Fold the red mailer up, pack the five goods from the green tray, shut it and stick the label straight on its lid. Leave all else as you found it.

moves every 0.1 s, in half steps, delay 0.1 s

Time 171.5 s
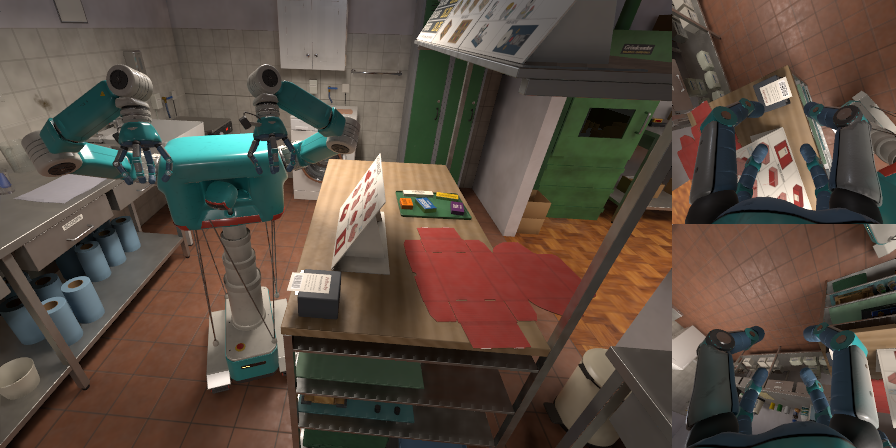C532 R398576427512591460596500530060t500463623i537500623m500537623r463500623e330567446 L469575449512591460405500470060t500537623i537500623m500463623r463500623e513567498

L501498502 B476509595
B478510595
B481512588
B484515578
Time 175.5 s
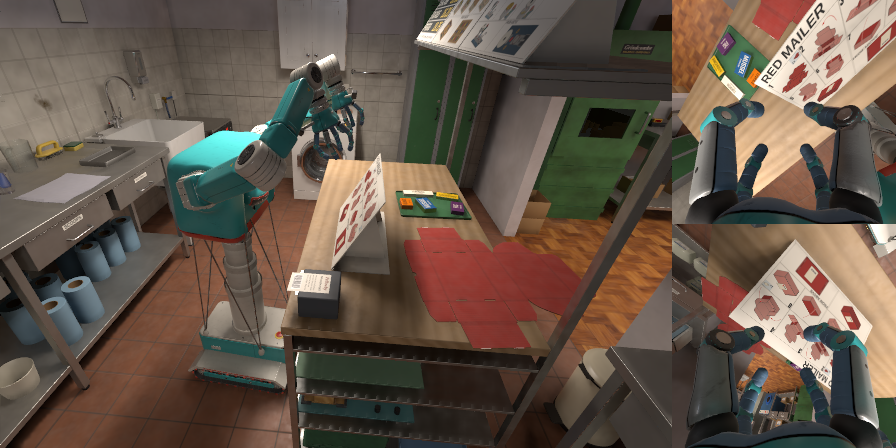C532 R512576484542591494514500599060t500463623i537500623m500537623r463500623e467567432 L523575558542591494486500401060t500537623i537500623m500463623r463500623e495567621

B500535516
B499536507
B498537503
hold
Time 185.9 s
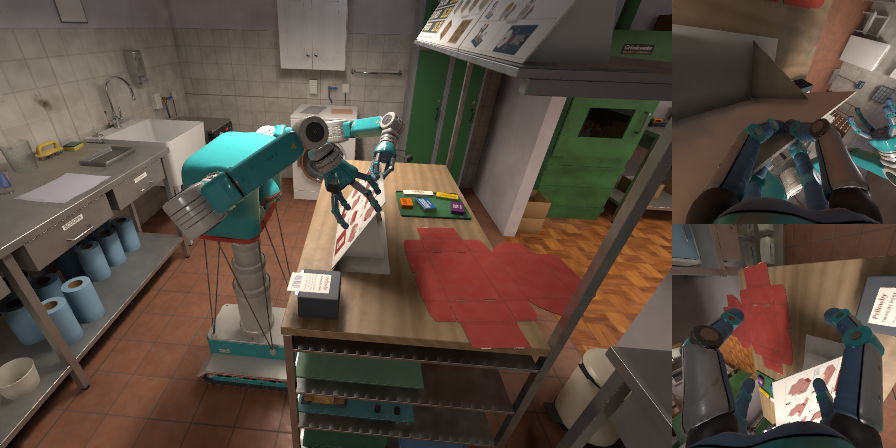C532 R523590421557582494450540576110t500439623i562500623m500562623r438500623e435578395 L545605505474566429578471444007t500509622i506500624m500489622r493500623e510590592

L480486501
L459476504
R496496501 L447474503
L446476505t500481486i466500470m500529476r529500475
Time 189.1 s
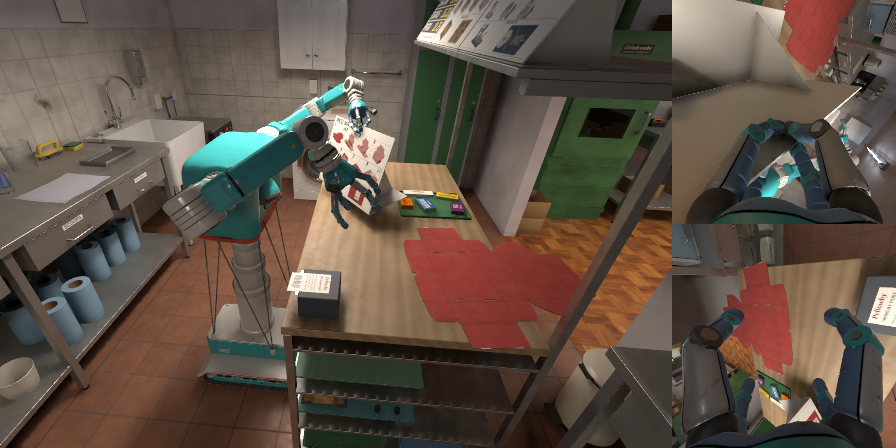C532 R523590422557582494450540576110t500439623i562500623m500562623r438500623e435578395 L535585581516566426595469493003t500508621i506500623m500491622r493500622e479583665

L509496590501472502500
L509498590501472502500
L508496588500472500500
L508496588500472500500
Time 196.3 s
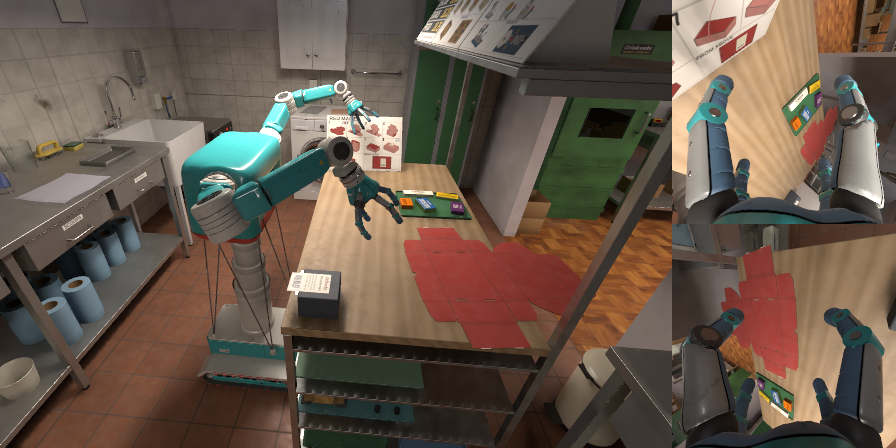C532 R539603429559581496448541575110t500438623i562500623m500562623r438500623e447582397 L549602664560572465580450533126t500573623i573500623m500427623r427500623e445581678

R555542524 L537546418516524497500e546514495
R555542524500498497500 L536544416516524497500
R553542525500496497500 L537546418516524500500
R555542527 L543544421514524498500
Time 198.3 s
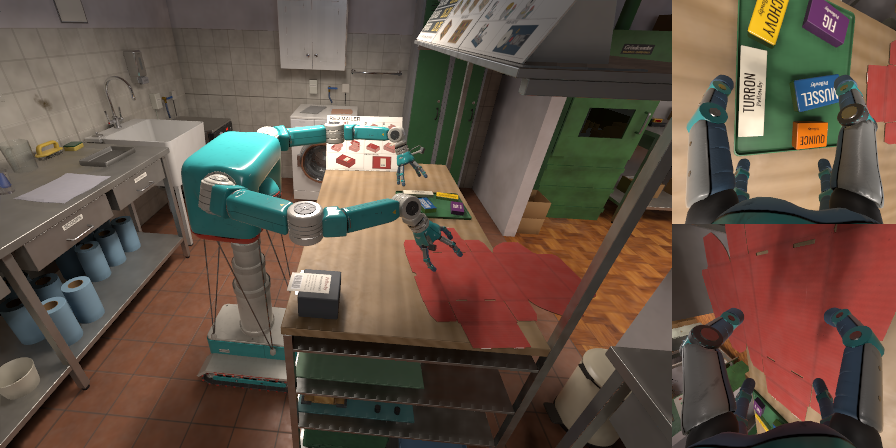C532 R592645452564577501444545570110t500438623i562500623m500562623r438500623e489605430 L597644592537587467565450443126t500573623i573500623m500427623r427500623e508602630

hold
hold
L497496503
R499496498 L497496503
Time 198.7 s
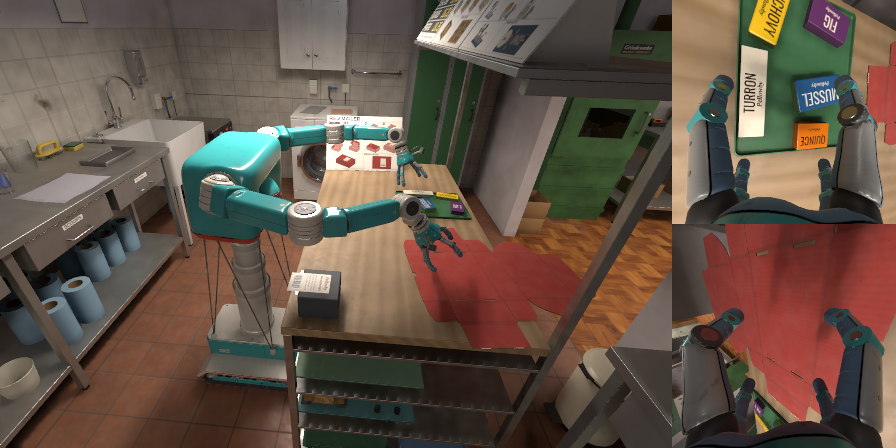C532 R592646452564577501444545570110t500438623i562500623m500562623r438500623e489605430 L597644592538587467566450443126t500573623i573500623m500427623r427500623e508602631

hold
hold
R489536502 L500534497
R481572503500498500500 L505570496
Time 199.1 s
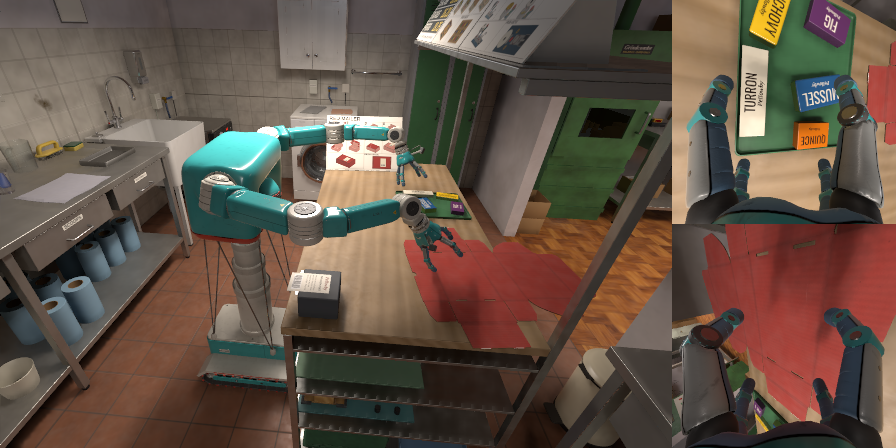C532 R592646452565576501445546570110t500438623i562500623m500562623r438500623e489605430 L597644592538587467565450443126t500573623i573500623m500427623r427500623e508602631

R484568500 L505564496
R490536501 L503534497
R491514502 L498512501
hold
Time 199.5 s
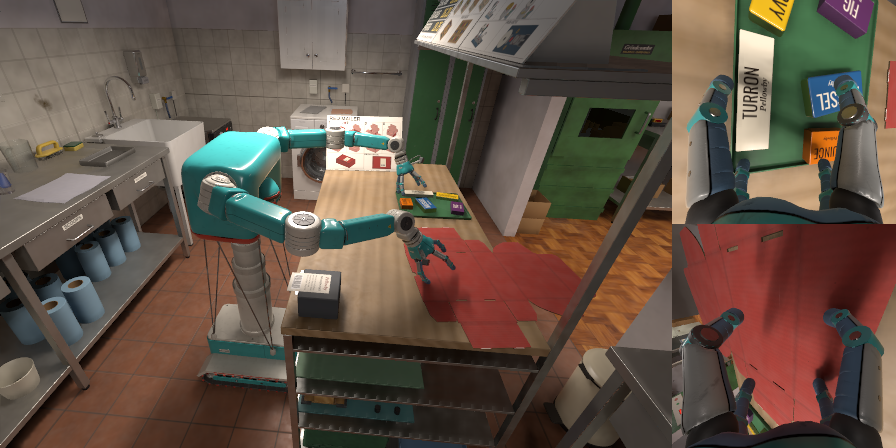C532 R589658452565576502444546569110t500438623i560500623m500562623r438500623e487612427 L598655592538587467566450443126t500573623i573500623m500428623r427500623e508608629

hold
hold
Ri503500500 L488508510
Ri503500499 L471504522m500498499
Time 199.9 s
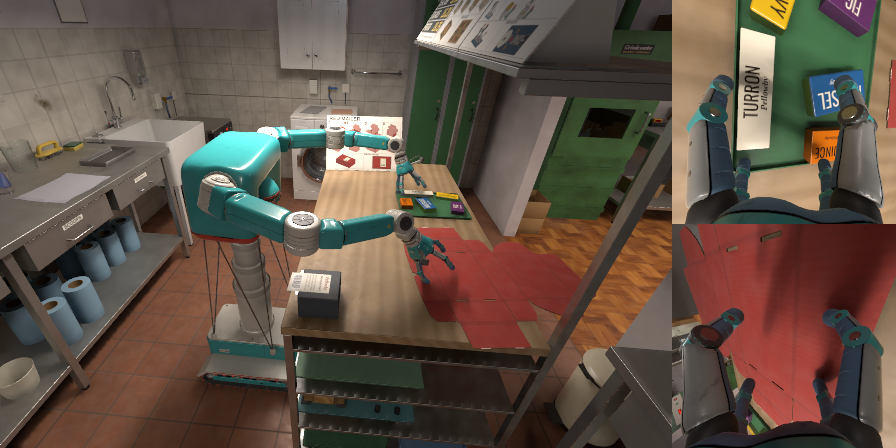C532 R589658452564576502444546569109t500438623i560500623m500562623r438500623e487612427 L598655592537587468566451443126t500573623i573500623m500429624r427500623e508608628

L458504534m500494498
Ri504500499 L449502542m500490496
L443502547m500487495
L441502548m500485494e451486574
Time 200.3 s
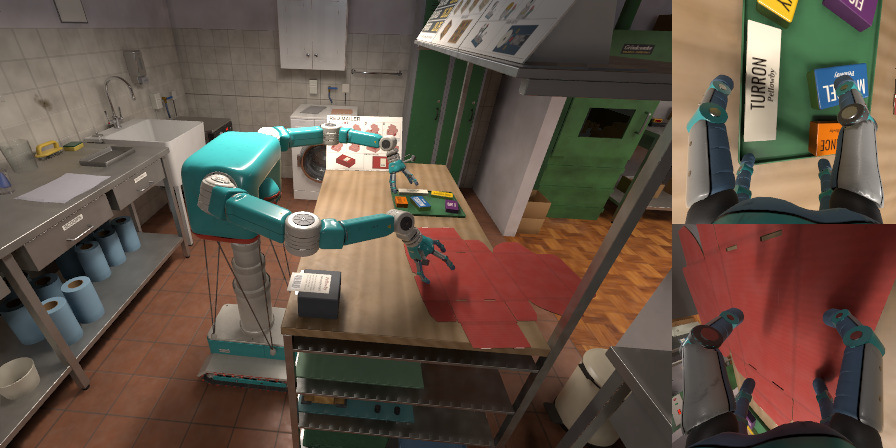C532 R589658452564577502444545569110t500438623i560500623m500561623r438500623e487612427 L589655599538587468565450443123t500573623i573500623m500436626r427500623e503607642

R491504508i504500500 L441504548m500484494
R482504516500502500500 L441504548m500484493
R470506529i505500500e494494487 L438504548m500483493
R457506539501504502500 L438504548m500483493
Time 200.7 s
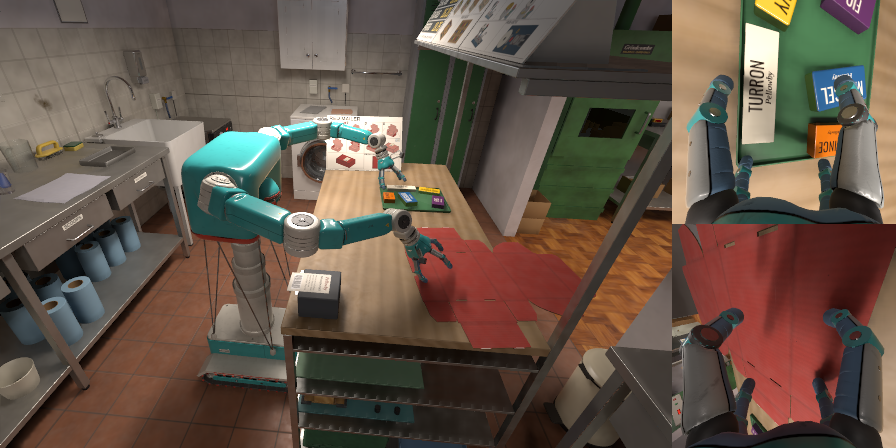C532 R586658454564576501444546569108t500438623i561500623m500560623r438500623e486612426 L577655609538587467565450443126t500572623i573500623m500432625r427500623e493604657

R450506546i505500499m500502499 L440504547m500483493
R448506547503504500500m500503499 L441506548m500485493
R445506550i505500499m500502500 L441508548
R447502549501504502500i502500499m500501500 L438508548
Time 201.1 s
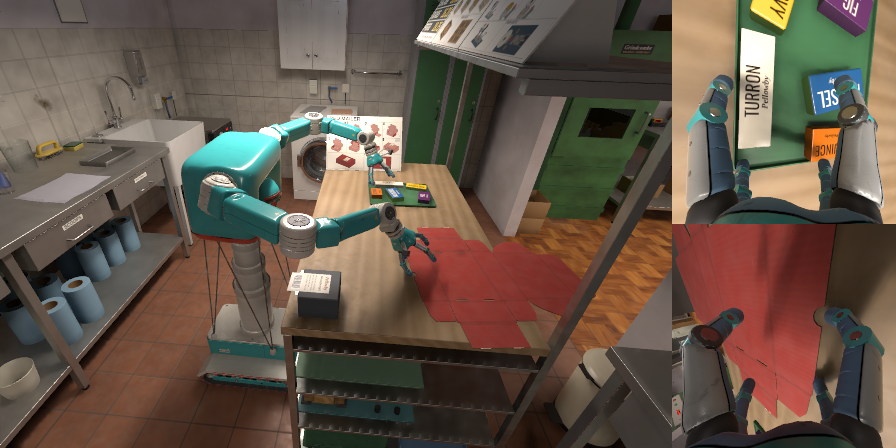C532 R576659464564576500446546570110t500438623i562500623m500562623r438500623e484610422 L565655619538587468565450443126t500573623i573500623m500425623r427500623e481601667

R447502549501504502500m500499500 L438508548m500491494
R447502551m500499500 L438506548m500492494
R447502549502502499500i502500500 L438506548m500492494
R445502550500504500500 L438506548m500492493
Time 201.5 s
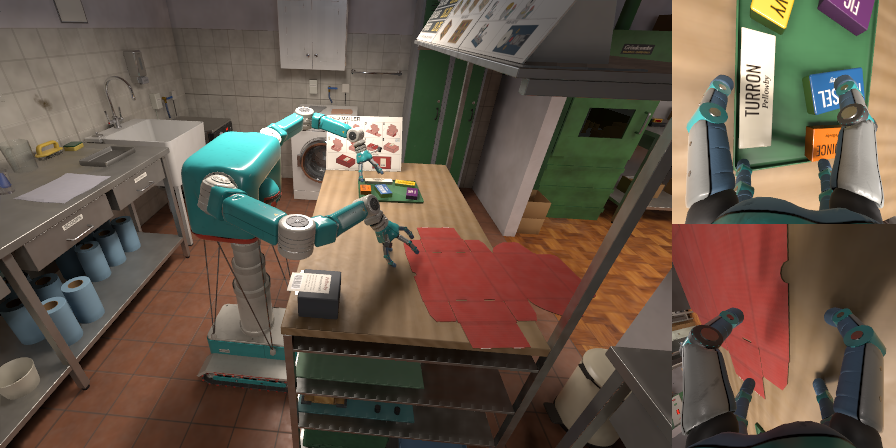C532 R565659474564576499447546571110t500438623i562500623m500562623r438500623e483610421 L552655628538587468565450443126t500573623i573500623m500426624r427500623e469597675

R445502550501504502500 L440506547m500492492
R447502551 L440506547m500492491
R447502549501504502500 L440506547
R447502549 L438502548m500487493
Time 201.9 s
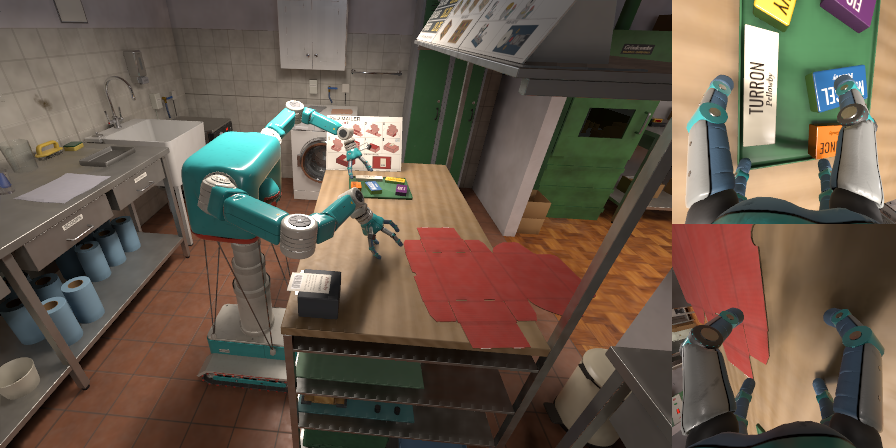C532 R554659485564576497448546572109t500438623i561500623m500561623r438500623e484611423 L540655638538587468566450443126t500573623i573500623m500429621r427500623e456591679

R445502550 L438502548
R445502550500504500500 L440502547m500490497
R447502549 L440502544m500491498
R448502550501504502500i504500499 L441502545
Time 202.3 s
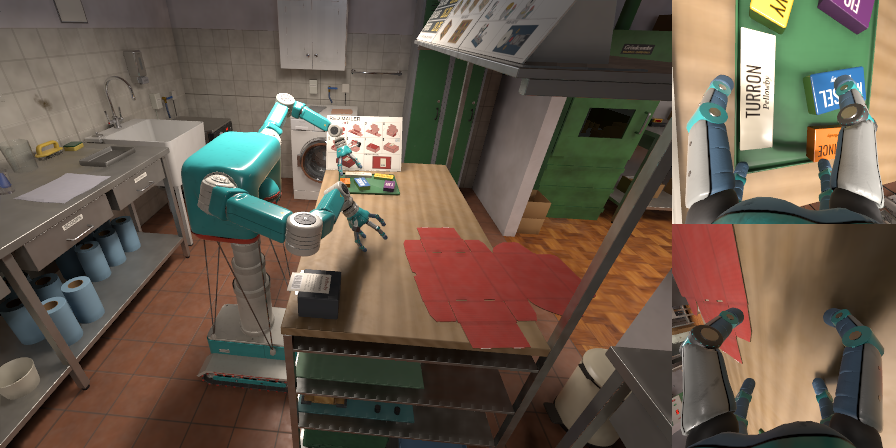C532 R543659495564576496450546573109t500438623i561500623m500561623r438500623e487612428 L528655648538587468565450443126t500573623i573500623m500426619r427500623e443583679

R445502550 L441502545m500491498
R445504550m500502500 L444504543
R445504550502504499500 L455504534m500490497
R447504549 L466504524
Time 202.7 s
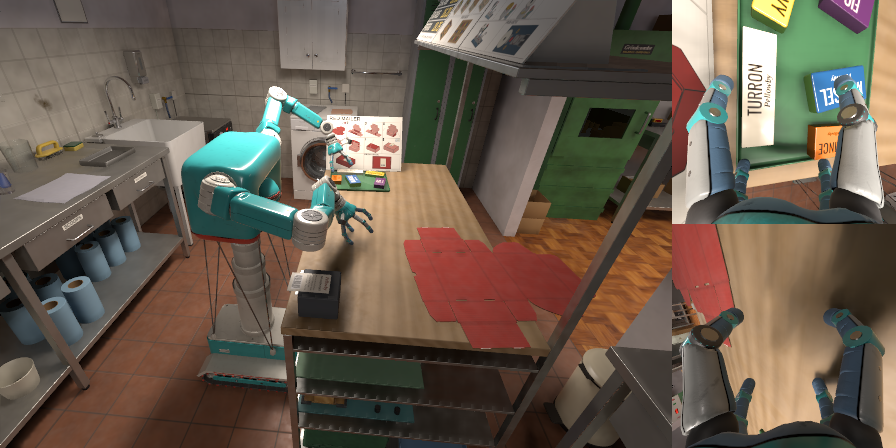C532 R531658505564576495451546574109t500438623i561500623m500560623r438500623e491614435 L517655657538587468566450443126t500573623i573500623m500428623r427500623e433575677

R450504549501502502500 L481506514
R454504542501504502500i505500499
R465504533m500503499
R476504524i506500499m500504499
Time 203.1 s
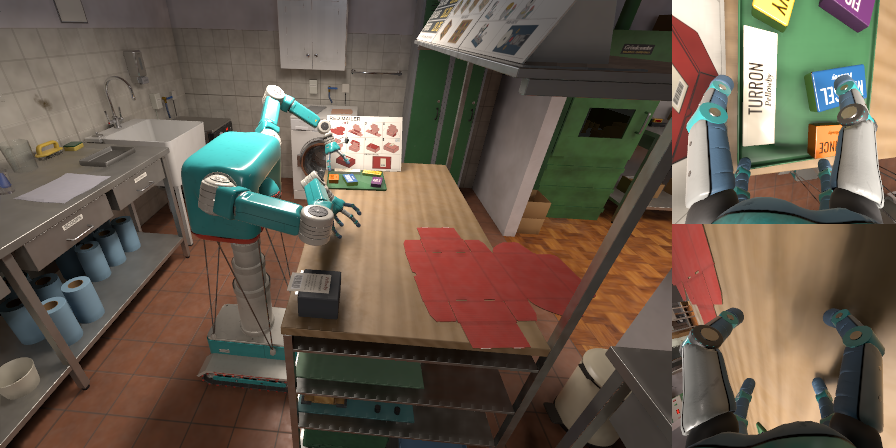C532 R522658514564576494453545576108t500438623i561500623m500560624r438500623e494616445 L514655659538587468566450443126t500573623i573500623m500429624r427500623e431574676

R486504512 Lm500487494
R494504505
hold
Ri507500499 Lm500486493
R497498503t500505500i499500500m500498500r504500500e501490502 L496498498t500496500i495500500m500496497r505500500
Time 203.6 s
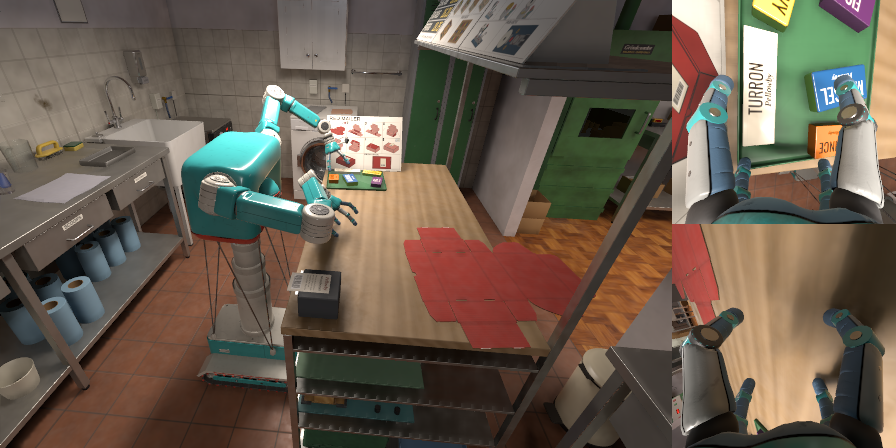C532 R520658516564576494453545576109t500438623i561500623m500561623r438500623e495617449 L514655659538587468566451443126t500573623i573500623m500429624r427500623e431574676

R502468496t500513500i489500500m500489500r512500500e503454495 L503462485t500488500i487500500m500508499r512500500e486498499
R508438485502502499500m500488500e501434483 L512422465499502498500i487500500m500511500r512500500
R520440465503504497500i488500500m500488500r511500500 L524420439505508493500t500490499i488500500m500513500r511500500
R531462447504506499500t500504500i488500500m500488500r512500500 L533444419511514491500t500494500i488500500m500511500r511500500
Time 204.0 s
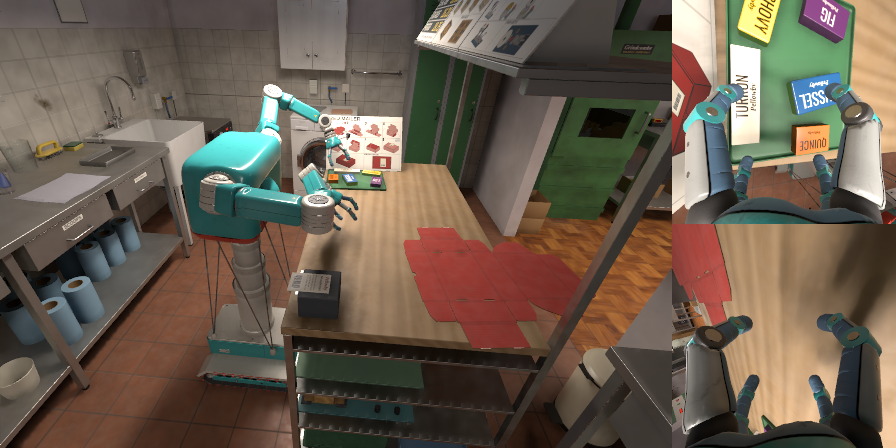C532 R521650514564576493454545577089t500450623i552500623m500552623r448500623e495608447 L516645654538587468564450442112t500561624i560500623m500436623r439500623e428573676

R542480435504508499500t500503500i488500500m500488500r512500500 L541468407512516490500t500494500i488500500m500511500r512500500
R545492430505508496500t500504500i489500500m500489500r511500500 L541480401512516487500t500495500i488500500m500512500r511500500
R545496427505508496500t500507500i495500500m500495500r505500500 L540484399512516487500t500494500i488500500m500512500r511500500
R547496425505508496500t500509500i496500500m500496500r504500500 L540486399511516488500t500493500i488500500m500511500r512500500
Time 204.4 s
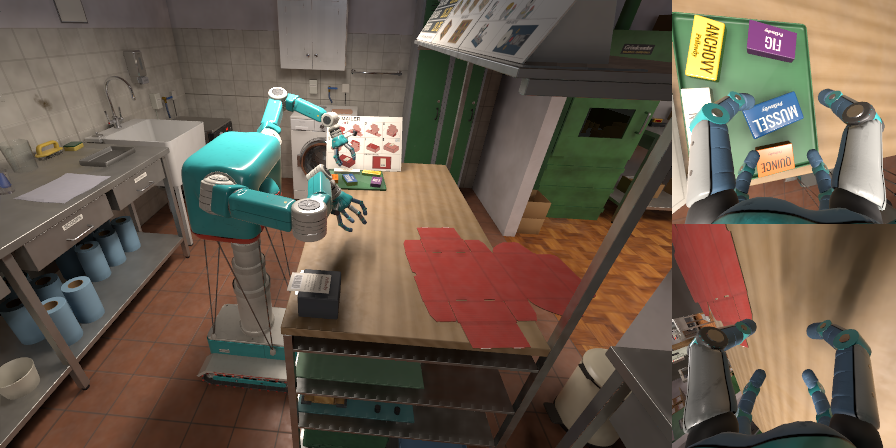C532 R530647499565575492459543581072t500454623i539500623m500539623r461500623e491605434 L525638633542586471552451430091t500554623i547500623m500449623r451500623e436576677

R547498425505508496500t500503500i494500499m500494499r507500499e465510441 L543486400511518488500t500492500i495500500m500512500r510500500
R545500427505508496500t500513498i477500494m500477494r523500494e466514448 L543486400512518487500t500491500i495500500m500505500r505500500
R545500427506508498500t500502500i497500500m500497500r503500500 L540488399512516487500t500491500m500505500r504500500
R545498427506508498500t500502500i505500501m500505501r495500501 L540488399514516488500t500491500m500503500e612550464
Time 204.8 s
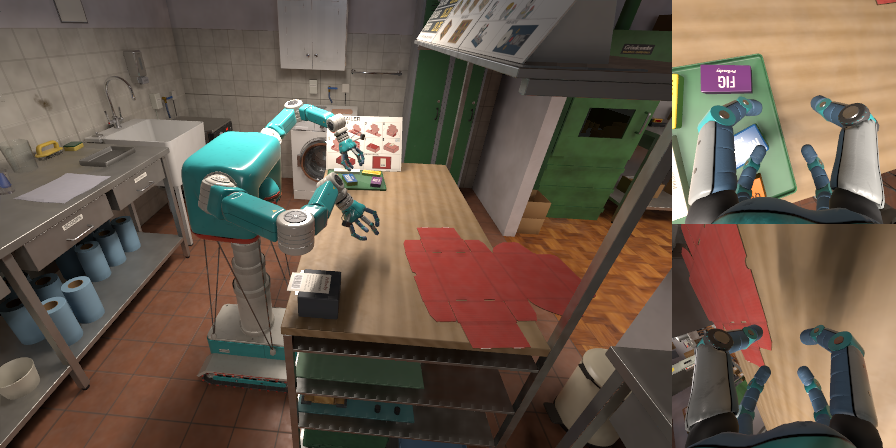C532 R540647483566574491466541584049t500464622i527500621m500527621r473500621e483607421 L534636611546585473538454419071t500545624i539500623m500460623r461500623e457589678

R545498427506508495500 L543490400514516488500t500494499i488500498m500513498r512500498
R544498425506508495500 L543494400512516487500t500497500i499500500m500502500r501500500
R544500425505508496500 L543500402512516487500t500498500
R545498427505508496500 L544502404514518488500t500499500
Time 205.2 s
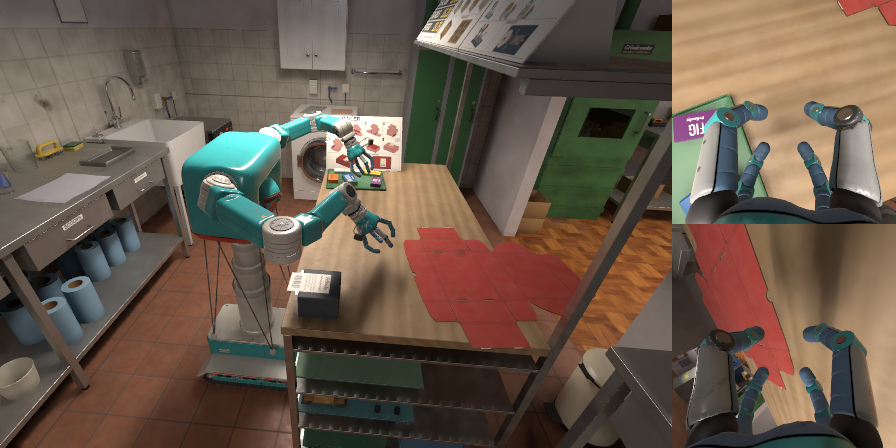C532 R551648466568573490472538588059t500463623i536500623m500536623r465500623e476607412 L544635588550583476523460411058t500538623i533500623m500467623r467500623e481599667

R545498427505508496500r499500500 L545504403514518488500
R544498425505508496500 L547508401512516487500
R542498427506508498500 L547512404512516487500
R544498428506508498500 L548514406512518487500
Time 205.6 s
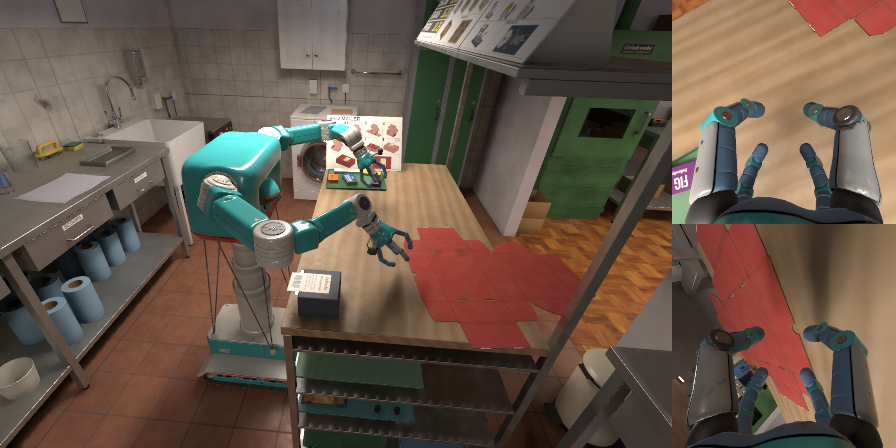C532 R561648449569572488478536591059t500463623i537500623m500537623r464500623e471607408 L555637567555581477508468406060t500537623i536500623m500464623r464500623e499604648

R545496427505508496500 L549514407512518487500
R544498425505508496500 L547516407511516488500
R542498427505508496500 L547516407514516488500
R542498427505508496500 L548516406514518488500
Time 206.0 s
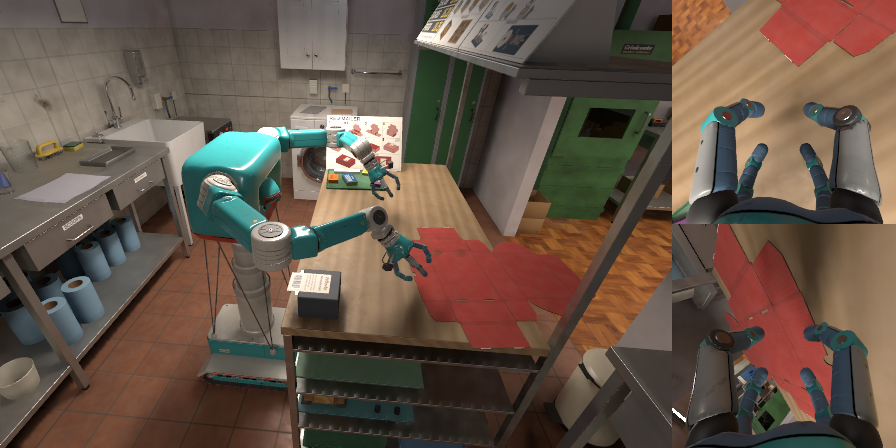C532 R571648433569571487485532593060t500463623i537500623m500537623r464500623e470608407 L566641545559578477493477403060t500537623i536500623m500463623r464500623e509607628

R542498427505508496500 L548516406512518487500
R544500428505508496500 L548516409512518487500
R544498428505508496500 L547516407512518487500
R542496429505508496500 L548516409512516487500
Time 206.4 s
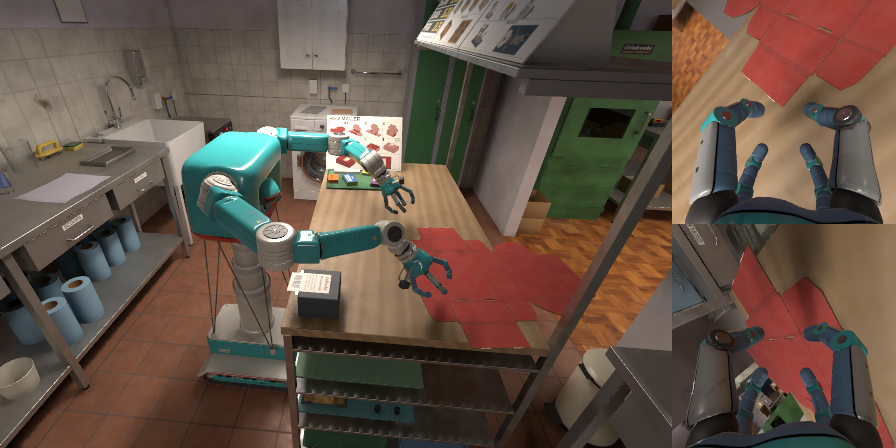C532 R581649416570570485491529595060t500463623i537500623m500537623r464500623e472610409 L577645524562575477478489403060t500537623i536500623m500463623r464500623e512607605

R537498436505506496500 L541514419509514489500
R532498446505506496500 L535510430508514491500
R526496454503506497500 L530508443508512491500
R515496474 L517504467
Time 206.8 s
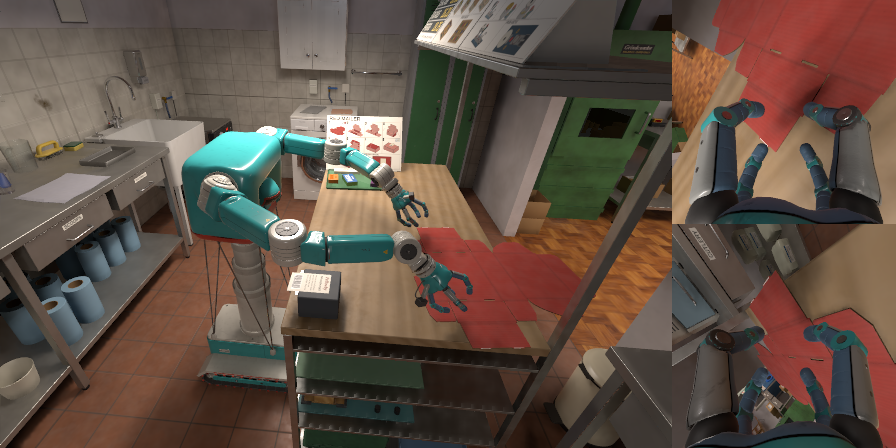C532 R590649403571569485496526597060t500463623i537500623m500537623r464500623e478611415 L586648507565572476467499406060t500537623i536500623m500463623r464500623e508608581

hold
R498494501
hold
hold
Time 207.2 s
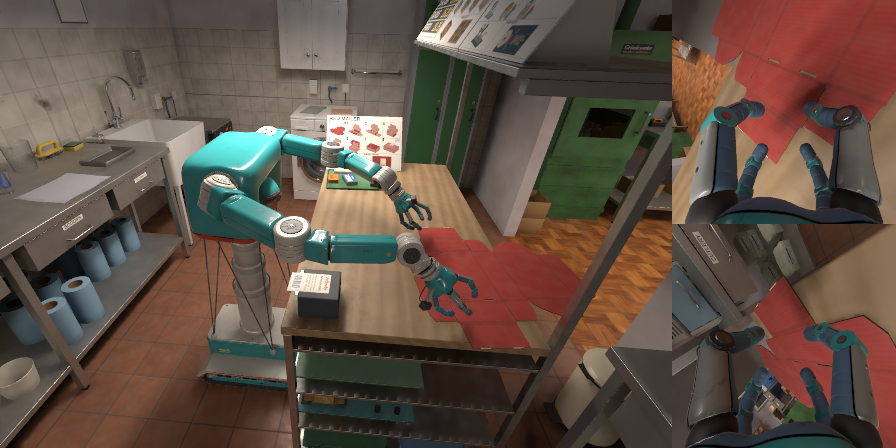C532 R591649400571569484497526597060t500463623i537500623m500537623r464500623e481611419 L587649504566571475465500406060t500537623i536500623m500463623r464500623e505609573

hold
R498498501
L499498498
L499498498
hold
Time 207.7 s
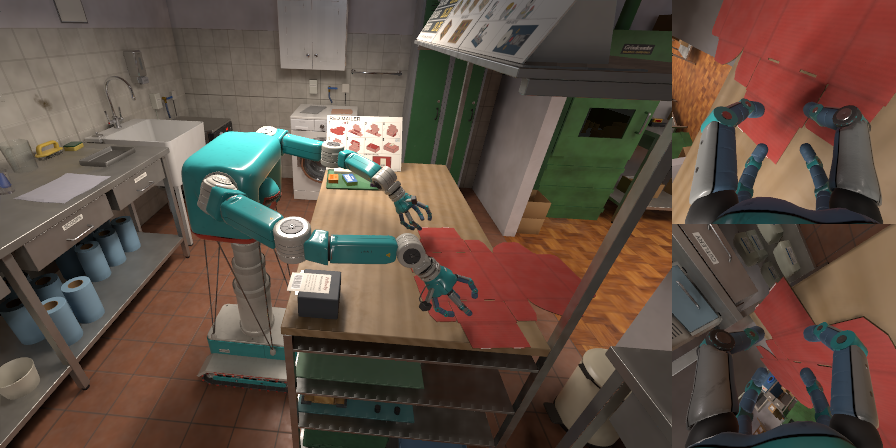C532 R591649400571569484497526597060t500463623i537500623m500537623r464500623e481611419 L588649504566571475465500406060t500537623i536500623m500463623r464500623e505609573

hold
R497502500 L498502501
R494528500 L497526503
R492550499 L497550505
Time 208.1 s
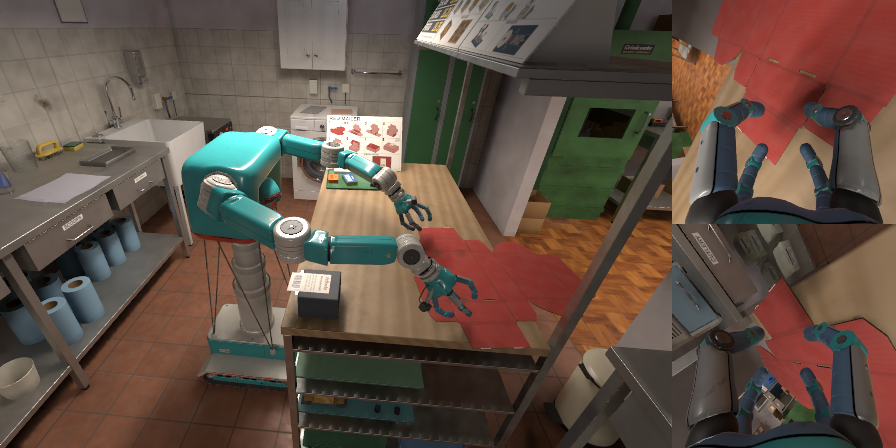C532 R591650400571568484497526597060t500463623i537500623m500537623r464500623e481612419 L588650504566571475465500406060t500537623i536500623m500463623r464500623e505609572

R494548500500502500500 L497548505
R496530501 L496532501
R495512510 L496512490
R496500520e495494494 L497502481
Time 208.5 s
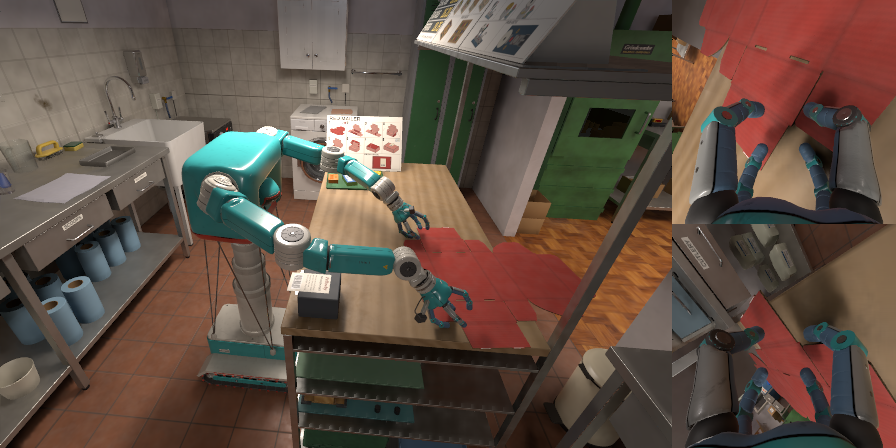C532 R590660401571569483498526597060t500463623i537500623m500537623r464500623e480617418 L587660505566571475465500406060t500537623i536500623m500463623r466500623e505614573

R497498524 L500500479500502500500r496500500
R498496523 L498500483
R497498515 Lr495500501
L496500490r495500501
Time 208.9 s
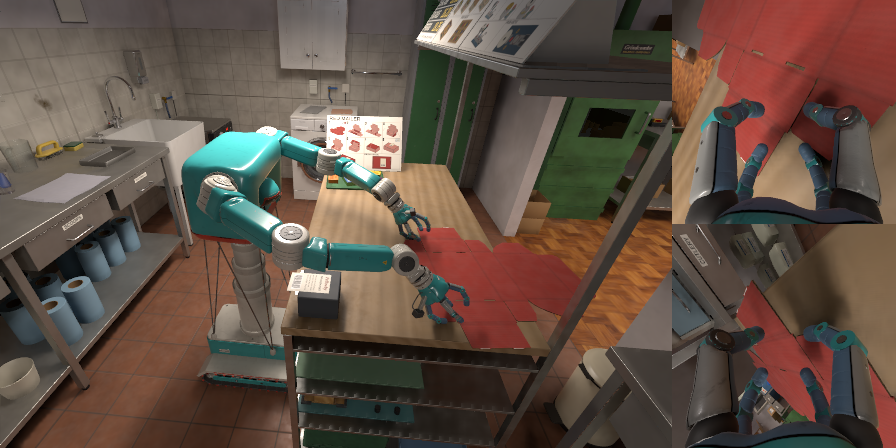C532 R589659404571568482498527596060t500463623i537500623m500537623r464500623e480616417 L588660502566571476465501406060t500537623i536500623m500463623r466500622e502614566

Lr495500501
Lr495500501
R502500511 Lr494500501
R503502513 L495502488494506500500
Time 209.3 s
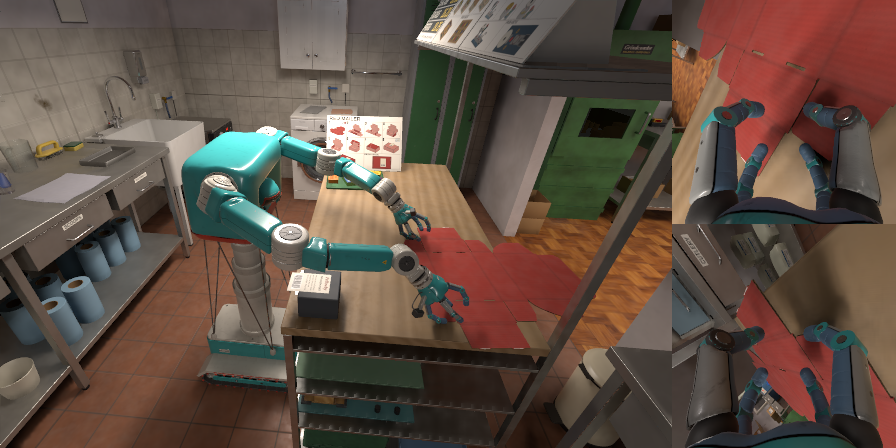C532 R589660404571568482498527596060t500463623i537500623m500537623r464500623e479616417 L588659502566571476465501406060t500537623i536500623m500463623r465500622e501614565

L493504485490512498500
R505504515504498499500 L491506484487514498500r494500502
R504504517 L491508481487514500500
R506506519 L492508478487516500500r493500502
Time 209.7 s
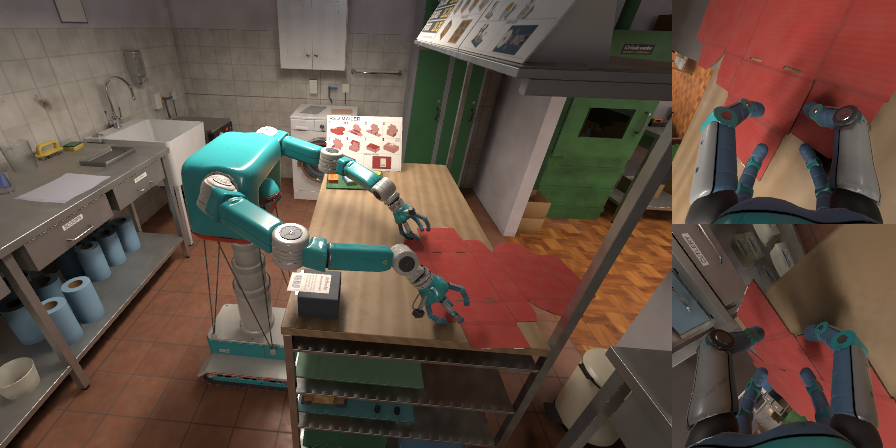C532 R589659404571568482498527596060t500463623i537500623m500537623r464500623e480616417 L588659502565569468458498409060t500537623i536500623m500463623r465500623e504615571

R507508520507500499500i499500500 L492510475486516499500
hold
hold
Lr492500502
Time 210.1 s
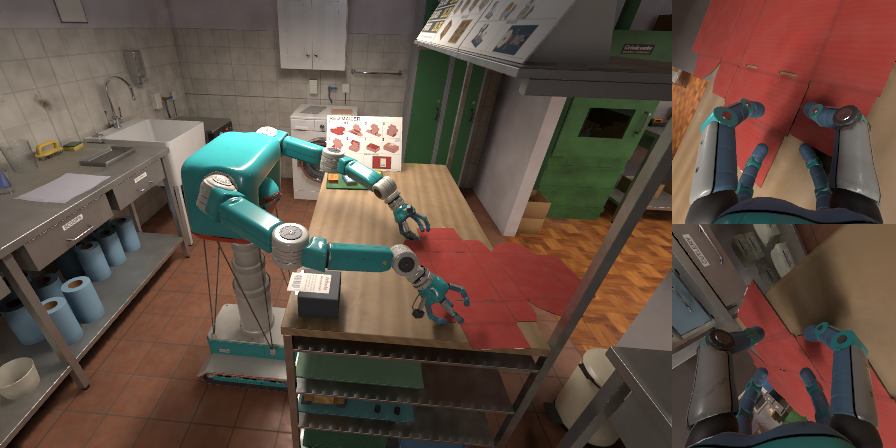C532 R589660404571568482498527596060t500463623i537500623m500537623r464500623e480616417 L587659501562568461451494413060t500537623i536500623m500463623r465500623e506616575

hold
R504506526 L492510478
R494506539507500502500 L483510493493502501500r491500502
R480506560 L472510514
R469506580507500502500 L464510531493504501500r489500502
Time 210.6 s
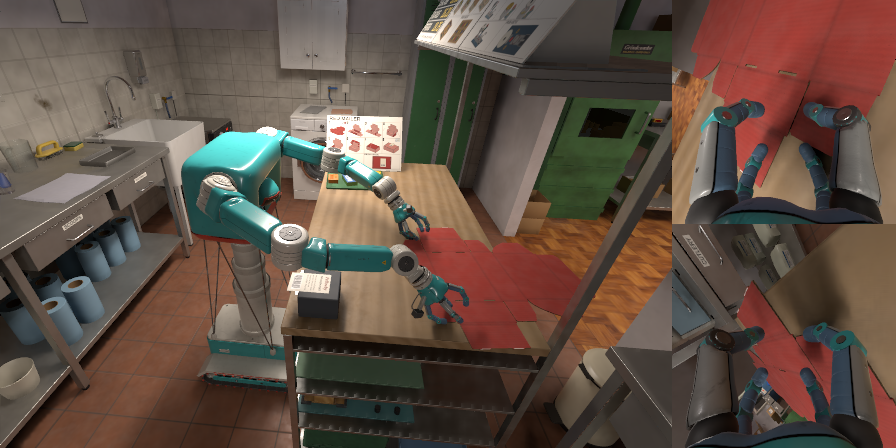C532 R588660404571568481498528596060t500463623i535500623m500537623r464500623e479616416 L587659502561568461451495413060t500537623i536500623m500463623r466500623e507616578

R464506587508502503500i501500500 L457510539494504502500
R462506588i501500500 L456510541495502504500r488500502
R460506588510502502500 L456510541498498504500r488500502
R453506575507504502500 L459510551503492503500r487500502
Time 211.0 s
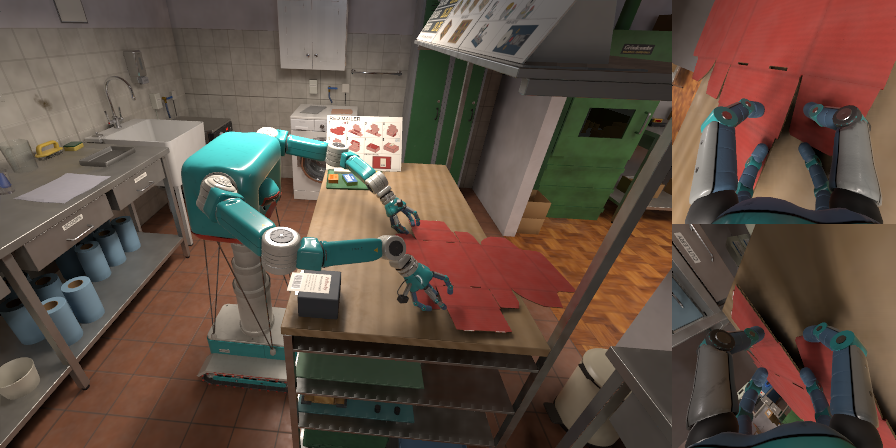C532 R581660418570569481499527596058t500463623i536500623m500535623r464500623e474615411 L579659513560569459449494414060t500537623i536500623m500463623r466500623e511617597

R455506573505504503500m500503501 L461512552504490505500
R454508572m500504501 L459512551507490505500r487500501
R449508570504502505500 L457514551508488506500r486500501
R447508567504502505500m500506501 L454514548508488506500t500502501m500501500
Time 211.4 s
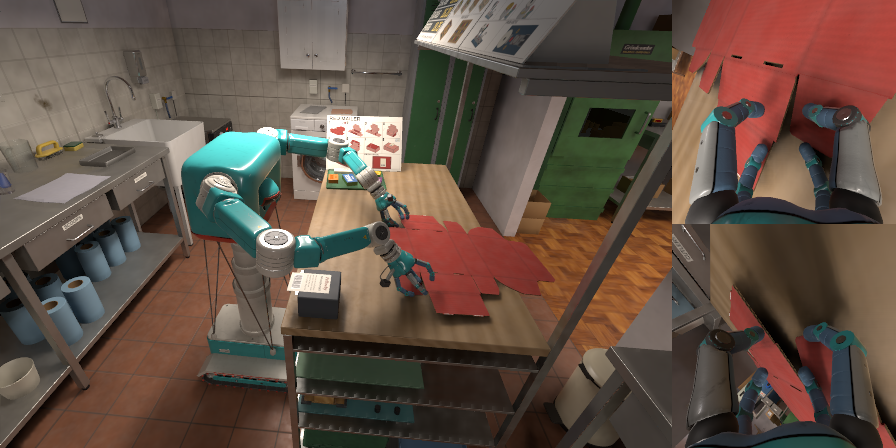C532 R571660431569570480501526596056t500463623i537500623m500533622r464500623e471614408 L572659525562571467455498411059t500535623i536500623m500463623r465500624e511616610

R446508565504502505500 L451514545510488505500t500503501
R441508564505504506500m500508501 L447514543510488505500r486500500
R440508562m500509502 L445514540508490503500t500505501
R438508559504502505500i502500500 L443514538508490503500
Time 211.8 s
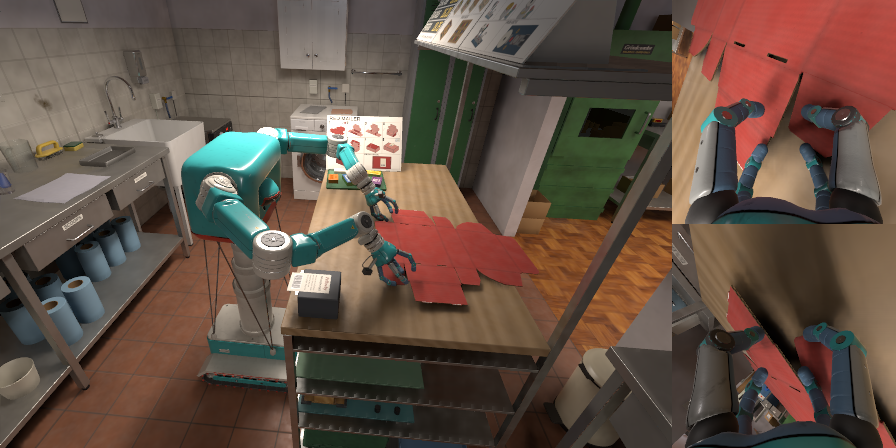C532 R559660442566571478504526596056t500463623i536500623m500533622r464500623e470615407 L562659537563575477463503407057t500533622i536500623m500463623r464500624e510614619

R435510556504502505500m500510502 L441516535510488505500t500507502
R434508555504502505500m500510502e501502502 L440516531511488504500t500509502
R432508553504502505500m500510501 L438516529511490504500t500510502
R432508553504502505500i504500500 L437518531510490505500t500513503
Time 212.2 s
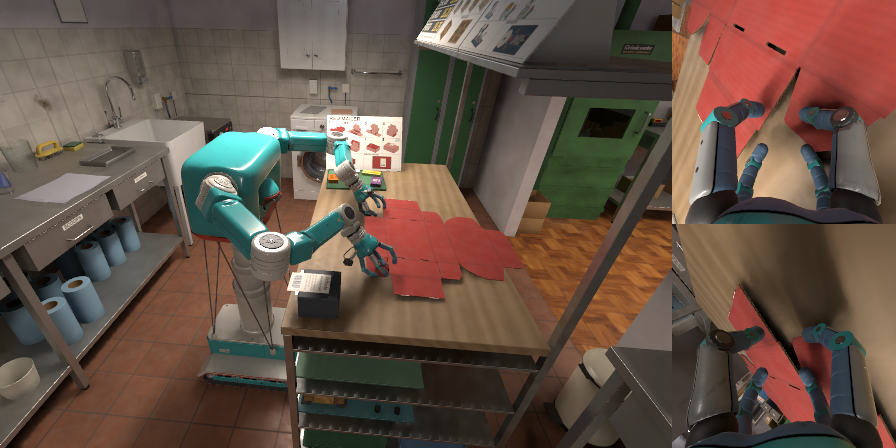C532 R546660451565572476506526596059t500463623i535500623m500536623r464500623e469615406 L551659546564576488471509405053t500530622i536500623m500464623r462500623e509613624

R433508539501506504500i508500501m500500499 L441512535510488502500t500505501
R432504538501506504500i510500501m500495499 L440508538511488501500t500498500r483500502
R432502538i509500502m500494499 L440508541511488501500t500495499r482500502
R434502536501504504500i508500502 L442508540510488499500r481500502
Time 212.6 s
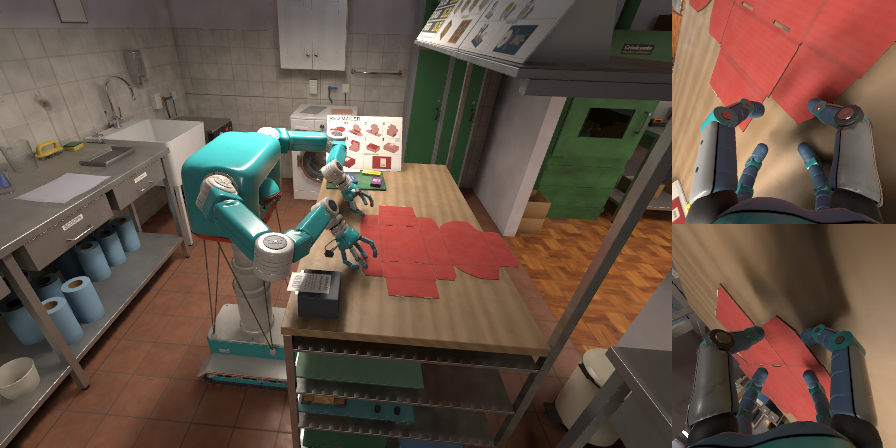C532 R531661462562574476507525597064t500463623i533500622m500541624r464500623e470617408 L538660553564577498478516404064t500541624i536500623m500464623r468500622e509613626

R435502535i508500502 L442508537510488499500r480500502e501492502
R445502531500504503500i510500502 L451508532510488499500r479500502e505478490
R457502524m500499500 L461508526510488499500r477500502e507476486
R476502512i511500501 L477508517507492502500r476500502e504488489
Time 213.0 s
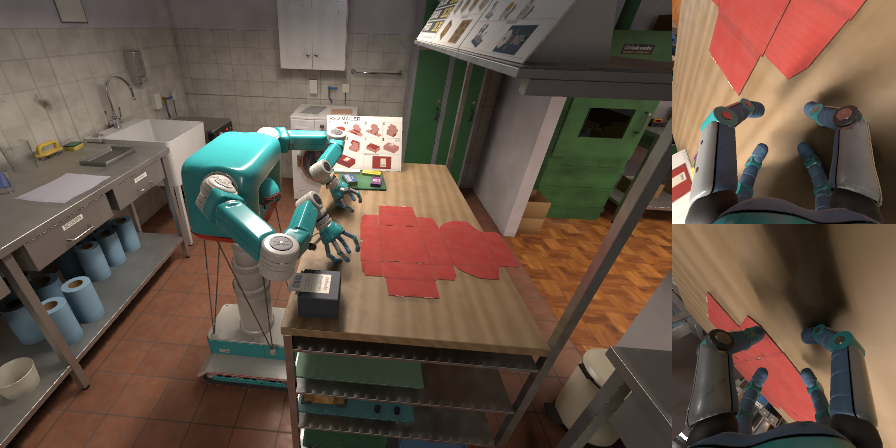C532 R518661469561576475510525596061t500463623i533500622m500538623r463500623e473620411 L527660561565576508487522403060t500537623i536500623m500464623r468500622e509610626

R491502505i512500501 Lr475500502
R497502503500500503500 Lr474500502
Ri513500502 Lr473500502
Ri513500502 Lr472500502
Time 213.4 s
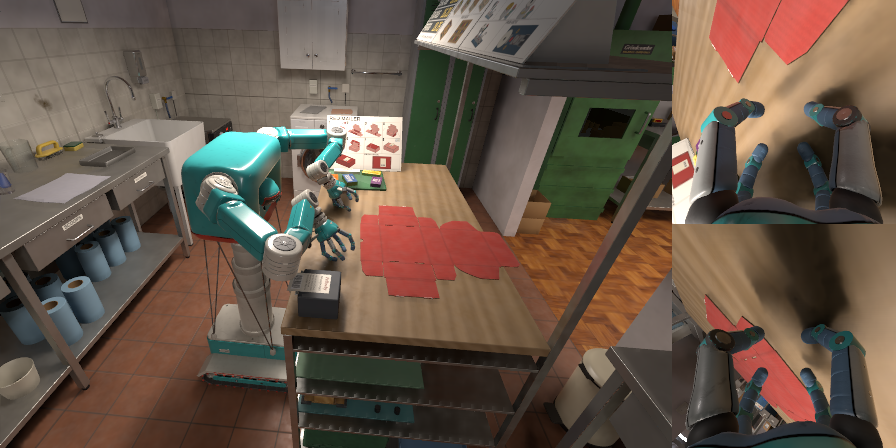C532 R515661470560576474510525596060t500463623i534500622m500537623r464500623e475620413 L525660562564576512490524403060t500537623i536500623m500464623r468500622e510608625

R500498500i514500502 L497504503r471500501
R505468496 L504480502e500464494
R516440488i514500501 L514456498503498500500r471500500e502440496
R537446473500498500500i501500500 L535454491
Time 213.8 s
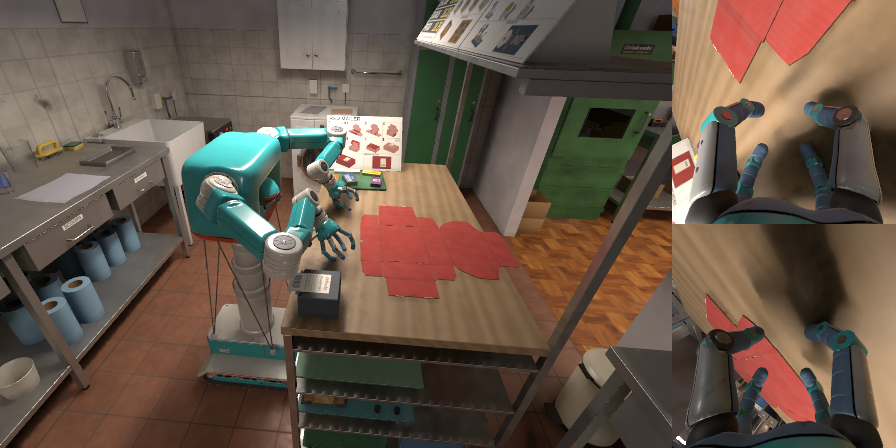C532 R516658470559576474510525596060t500463623i542500624m500537623r464500623e475619412 L525659562563576513490525404060t500537623i536500623m500464623r459500624e510604624

R560472459i493500499 L551466482r507500500
R572486451500498500500i490500499 L561480479500498500500r520500500
R573492450 L565488478501498502500r521500500
R572494451499498498500e485484486 L568492478r514500499
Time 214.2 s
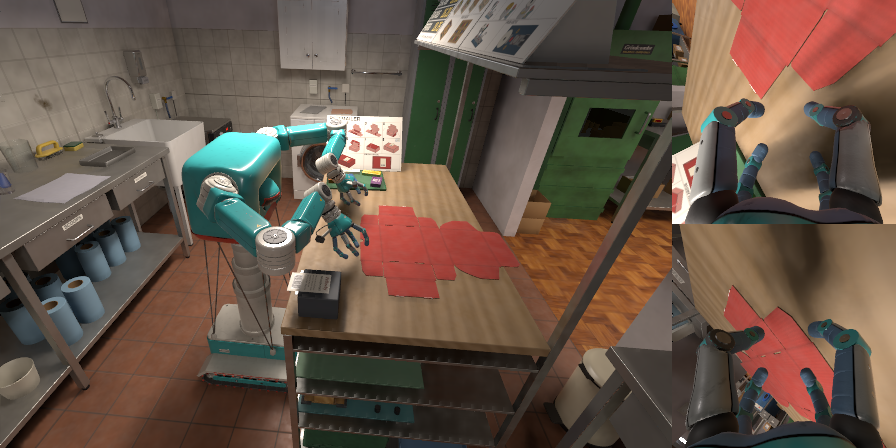C532 R528651462559577475508525596060t500463623i541500624m500537623r463500623e471612408 L536652559563576515492526404060t500537623i536500623m500464623r449500624e510598622

R570494450499498498500 L571494478502498499500r507500499
R572492451 L570496477
R566494454500498500500 L564496479
R539494472 L538494489
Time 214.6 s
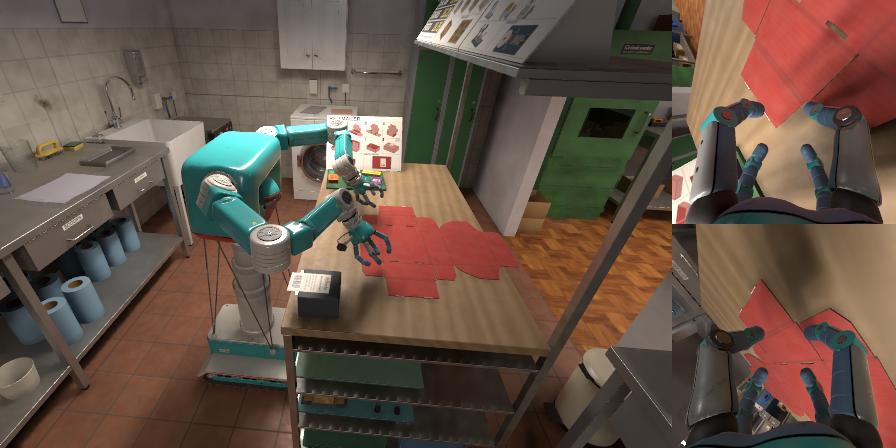C532 R544650451559577475507526596060t500463623i537500623m500537623r463500623e469610406 L551651554563576517493527404060t500537623i536500623m500464623r462500623e511598616

R509496492 L510496496500500500500
L497496500
hold
R500504500 L498502501
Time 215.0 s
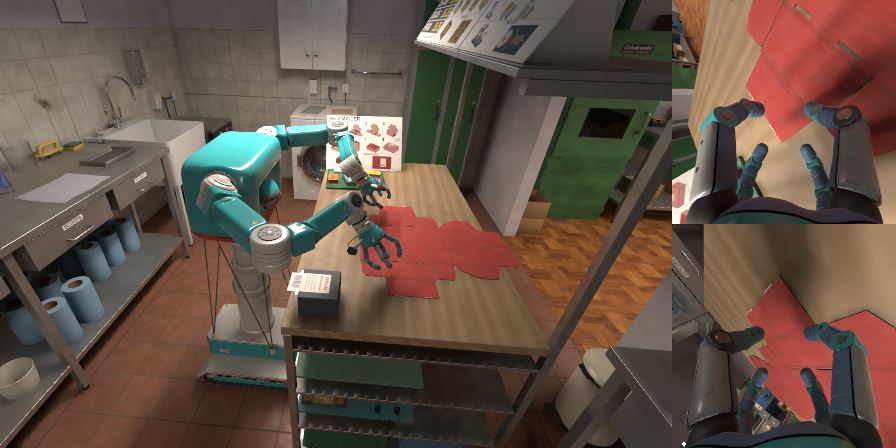C532 R549650447560576476506526596060t500463623i537500623m500537623r463500623e469610406 L557651552562576517493527404060t500537623i536500623m500464623r463500623e511598614

R502530499 L499526498499498498500
R503554497499498498500 L500550494
R506552498 L500548494499498498500
R503534500 L499530496
